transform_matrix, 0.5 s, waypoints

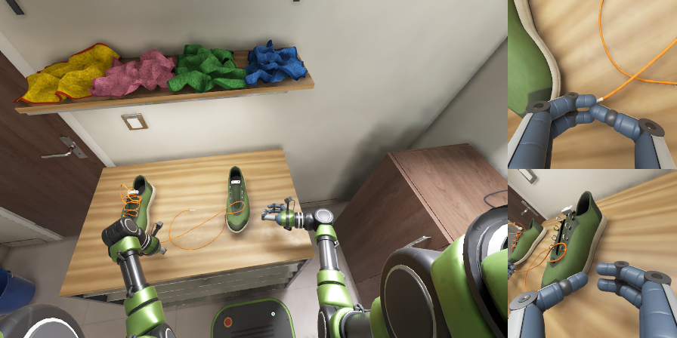R 493 -121 961, 65 58 -50, 41 -81 -42, 10, tips 0 -14 130, 12 13 131, -12 13 131. L 432 350 912, 31 20 -93, -51 -78 -35, 0, tips 0 5 128, 12 -4 131, -12 -3 130. Base. Camera 105 -10 1785, 59 -9 -80, -15 -99 0
right matrix: 0.646 0.407 0.646 0.493 -0.069 -0.812 0.580 -0.121 0.760 -0.419 -0.497 0.961; gripper: 0.010; thumb: 0.000 -0.014 0.130; index: 0.012 0.013 0.131; middle: -0.012 0.013 0.131
left matrix: 0.799 -0.514 0.312 0.432 -0.585 -0.785 0.204 0.350 0.140 -0.346 -0.928 0.912; gripper: 0.000; thumb: 0.000 0.005 0.128; index: 0.012 -0.004 0.131; middle: -0.012 -0.003 0.130
base: 0.000 0.000 0.000

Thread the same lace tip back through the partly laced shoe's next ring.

right matrix: 0.646 0.407 0.646 0.493 -0.069 -0.811 0.580 -0.121 0.760 -0.420 -0.496 0.961
left matrix: 0.801 -0.512 0.311 0.431 -0.584 -0.782 0.216 0.352 0.133 -0.354 -0.926 0.911; thumb: 0.000 0.003 0.128; index: 0.012 -0.001 0.129; middle: -0.012 -0.001 0.129
